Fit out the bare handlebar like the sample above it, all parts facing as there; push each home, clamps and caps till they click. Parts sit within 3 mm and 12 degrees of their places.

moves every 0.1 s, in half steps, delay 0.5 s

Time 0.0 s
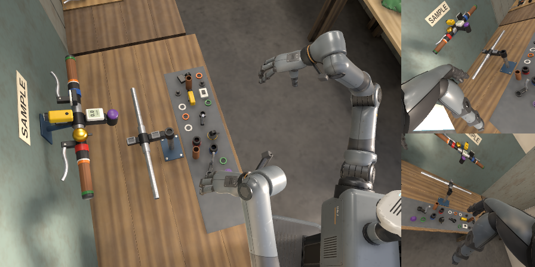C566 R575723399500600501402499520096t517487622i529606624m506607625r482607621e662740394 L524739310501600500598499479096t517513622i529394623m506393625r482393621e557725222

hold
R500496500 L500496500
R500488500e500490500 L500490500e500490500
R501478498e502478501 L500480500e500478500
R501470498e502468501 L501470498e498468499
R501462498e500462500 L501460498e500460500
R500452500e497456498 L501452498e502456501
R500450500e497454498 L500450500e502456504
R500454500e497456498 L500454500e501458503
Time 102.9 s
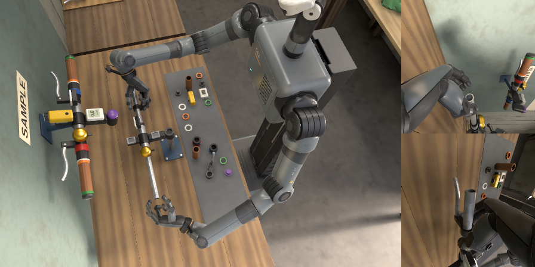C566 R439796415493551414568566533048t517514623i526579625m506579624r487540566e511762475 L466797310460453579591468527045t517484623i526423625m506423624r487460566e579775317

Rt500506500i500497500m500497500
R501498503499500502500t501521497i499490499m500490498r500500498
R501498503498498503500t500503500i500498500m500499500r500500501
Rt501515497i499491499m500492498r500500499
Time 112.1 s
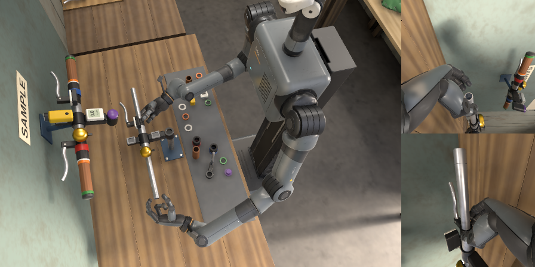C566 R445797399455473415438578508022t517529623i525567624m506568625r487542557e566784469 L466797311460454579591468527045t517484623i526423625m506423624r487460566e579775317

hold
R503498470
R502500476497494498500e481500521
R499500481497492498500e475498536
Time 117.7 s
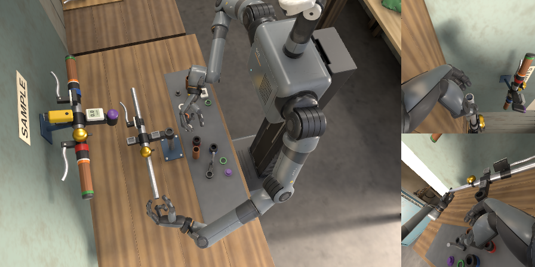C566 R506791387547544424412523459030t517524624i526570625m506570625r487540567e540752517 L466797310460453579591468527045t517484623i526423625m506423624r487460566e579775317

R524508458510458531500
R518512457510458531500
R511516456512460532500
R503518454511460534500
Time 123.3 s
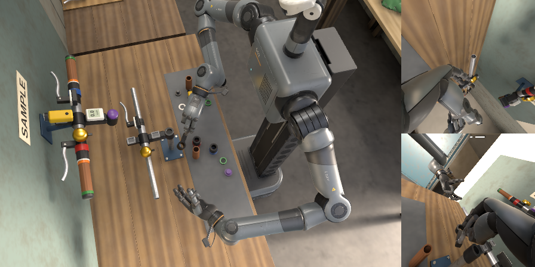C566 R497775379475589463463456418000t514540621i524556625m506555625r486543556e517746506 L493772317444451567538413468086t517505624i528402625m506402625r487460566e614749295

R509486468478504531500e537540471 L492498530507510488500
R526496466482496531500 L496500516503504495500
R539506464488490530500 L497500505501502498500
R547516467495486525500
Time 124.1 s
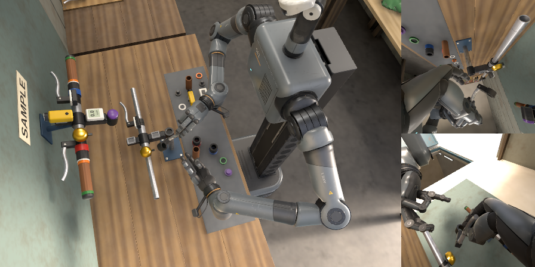C566 R491763367431549447481417448000t515540621i524556625m506555625r486543556e534770494 L494770342439458567498416446086t517505624i528402625m506402625r487460566e609741289

R505502498502498501500t510532484i498475488m500479486
Rt509528487i498477489m500481488
Rm500483488
Rt504528487i498475488m500488492
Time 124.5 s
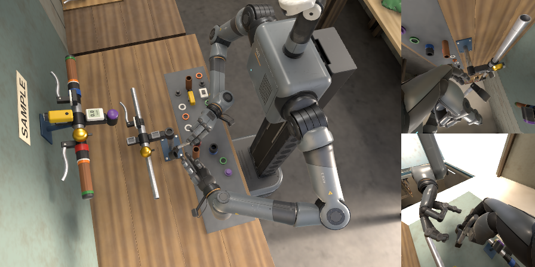C566 R500767360430539441497415447000t515540621i524556625m506555625r486543556e534772491 L494770342439458567498416446086t517505624i528402625m506402625r487460566e609741289

Rt503527487i498473487m500500502
R500498500499500502500t500525487m500505506
hold
Rt499526486i498473486m500505505
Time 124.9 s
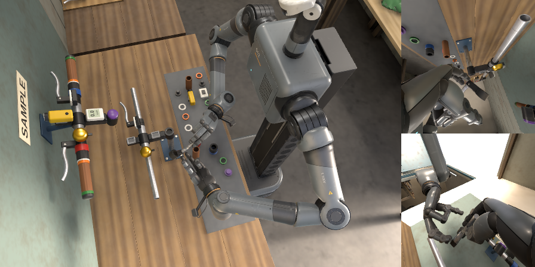C566 R502768360430539440498416446000t520541622i524557626m506544618r486543556e534771490 L494770342439458567498416446086t517505624i528402625m506402625r487460566e609741289

hold
Rt499527486i498472486m500506505
L499498502497502498500
L497496501491502495500
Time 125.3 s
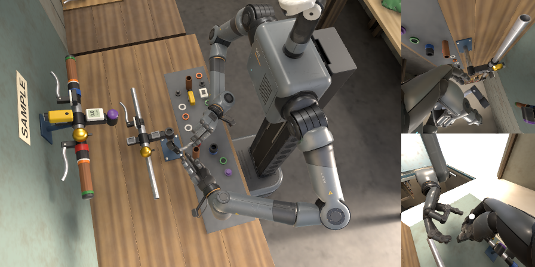C566 R502767360430539440499415447000t523544622i524554625m506538616r486543556e533771490 L494770342439458567498416446086t517505624i528402625m506402625r487460566e609741289

Rt498528485i498470485m500507505 L496492502486506492500
L494488506480508486500
L491486508475510483500
Rt498529484m500508506 L489486507473512482500
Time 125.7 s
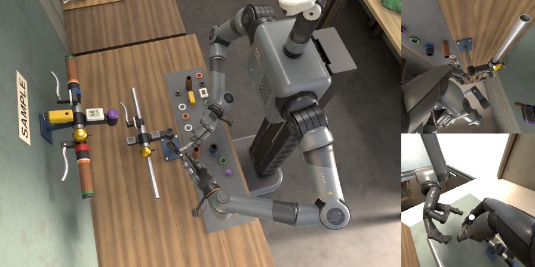C566 R502767360430539440499415447000t522543622i524554625m506538617r486543556e533771490 L494770342439459568498416446086t517505624i528402625m506402625r487460566e609741289

L486484508471514481500
L488484509471512481500
L489484507471512481500
R502500501t497529484i497469484m500509506 L489486507471512481500
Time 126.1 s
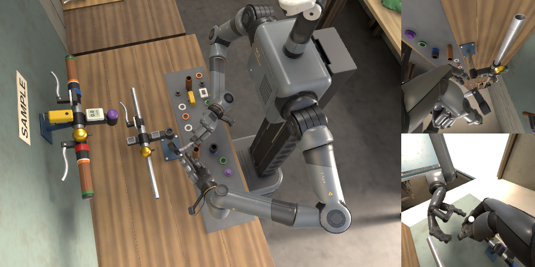C566 R502767360430539440499416447000t521543622i524554626m506539617r486543556e533771490 L493769343440472575488410457086t517505624i528402625m506402625r487460566e605733285

L490486510473512482500
L488488514475510483500
Rm500510507 L485492519480508486500
L484498523484506491500
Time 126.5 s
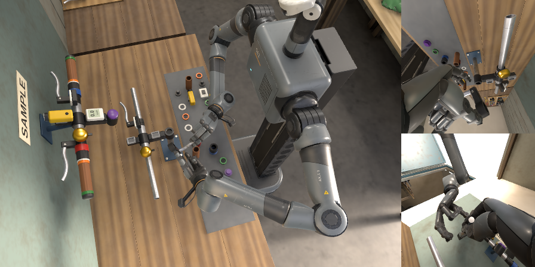C566 R501767360430539440499415447000t521543622i524554626m506539618r486543556e533771490 L490766346446498584472406479086t517505624i528402625m506402625r487460566e596721280

L486504524491504495500
L489504524
Rt496530484i497470485m500511507 L493504517
Rt497532482i497468483 L498504508
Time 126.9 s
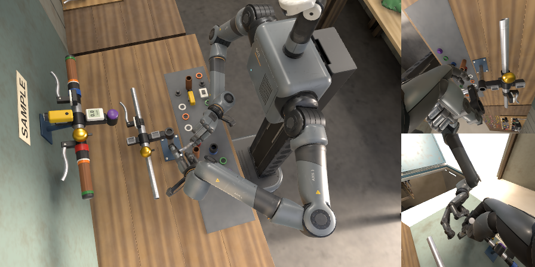C566 R502767360430539440499416447000t520543622i524554626m506539618r486543556e533771490 L488765348454521586459409501087t517505624i528402625m506402625r487460566e586718279

hold
Rt499536477i497467480m500507504 L501500503
Rt500540473m500504503 Li500503500m500503500
Rt501541471i497466479 Li500505500m500505500
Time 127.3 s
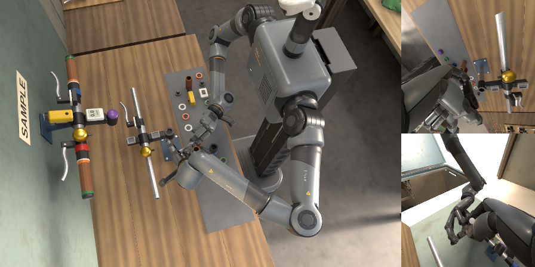C566 R502767360430539440499416447000t520543622i524554626m506540619r486543556e533771490 L485765353457528586456411507087t517505624i528402625m506402625r487460566e578722280

Rt501541472 Lm500505500
Rm500503503 Li500504500m500505500
Li500504500m500505500
Li500505500m500505500
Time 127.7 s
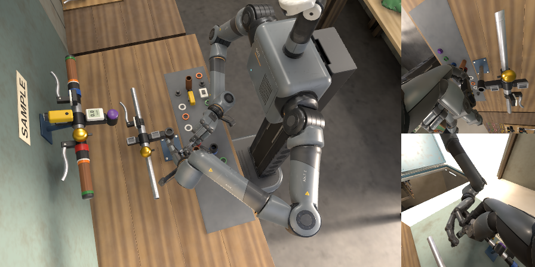C566 R502768360430539440499416446000t519543622i524552625m506540619r486543556e533771490 L484766354457528586456411507087t517506624i528402625m506402625r487460566e577723280

Li500504500m500505500
Lt500499500i500505500m500505500
Li500505500m500505500
Li500505500m500505500
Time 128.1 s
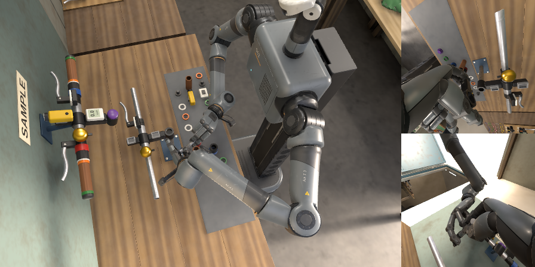C566 R502768360430539440499416446000t518543622i524553625m506540619r486543556e533771490 L484766354457527586456411507082t517506623i528408625m506408625r487460566e577723280

Li500505500m500505500
Li500505500m500505500
Li500505500m500505500
Li500499500m500505500
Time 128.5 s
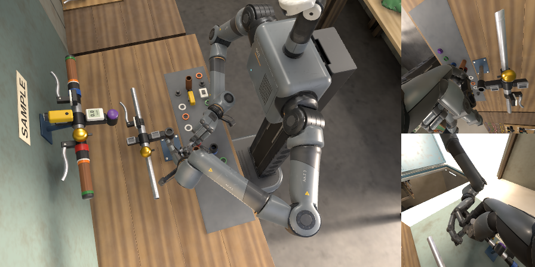C566 R502768360430539440499416446000t518543622i524553625m506540619r486543556e533771490 L484766354457527586456411507076t517506623i527413625m506414625r487460566e577723280

Lm500505500
Rt500541472 Lm500505500
Lt500497501m500501500
Lt500490502i500504500m500502499r500500499
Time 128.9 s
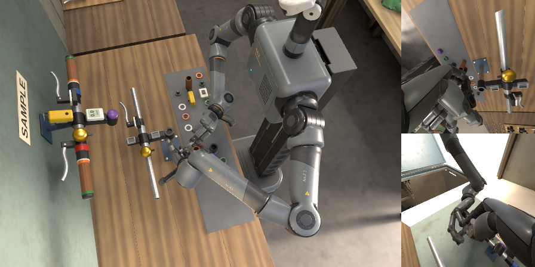C566 R502767360430539440499416446000t518543622i524553625m506540619r486543556e533771490 L485766354457527586456411507071t517506623i527418625m506420625r487460566e577723280

Lt500481502i499508499m500505498r500500497
Lt501477502i499511499m500509497
Lm500509497r500500497
Lt500484501i499511499m500510497r500500497
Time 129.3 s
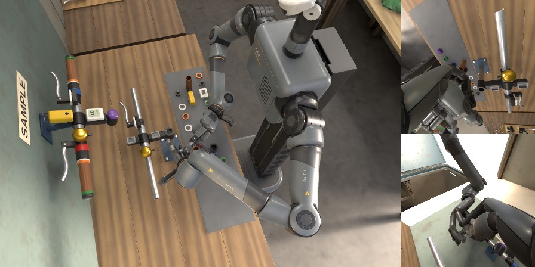C566 R502767360430539440499416446000t518543622i524553625m506540619r486543556e533771490 L485766354457527586456411507069t517506623i527417625m506425625r487460566e577723280

Lr500500497
Lm500509498r500500497
hold
Lt500489501i499508500m500507499r500500498
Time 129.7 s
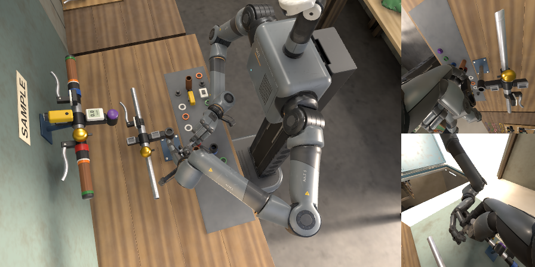C566 R502768360430539440499416446000t518543622i524552625m506540620r486543556e533771490 L484766354457527586456411507061t517499624i527418624m506425624r487460564e577723280

Lt500496501i500503500m500502500r500500501
Lt500501500i500499500m500499500
Lt500501500i500499500
Lt500501500i500498500m500499499
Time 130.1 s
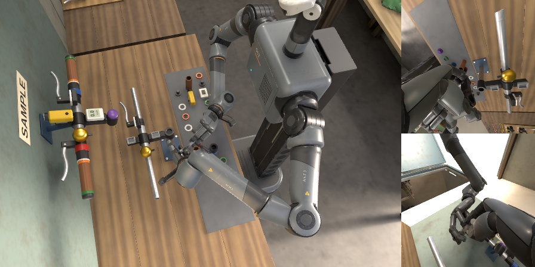C566 R502768360430539440499416446000t518543622i524552625m506540620r486543556e533771490 L484766354457527586456411507060t517498624i527419624m506426624r487460560e577723280

Li500498500m500498500
Lt500504500i501493500m500492500r500500501
Lt500510498i501485500m500479500r500500503
Rt500542471 Lt500511497m500474499r500500504
